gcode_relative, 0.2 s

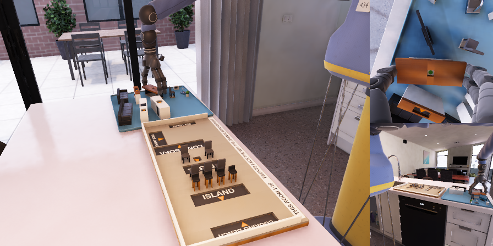R 772 -663 57, 0 0 -100, -41 91 0, 137, tips 0 -82 177, 15 77 178, -15 77 178. Base. Camera 992 678 515, -25 -86 -45, -96 29 -3

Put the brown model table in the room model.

G91 G1 X-0.2 Y0.2 Z22.8 A0.0 B0.0 C0.0 S122.0
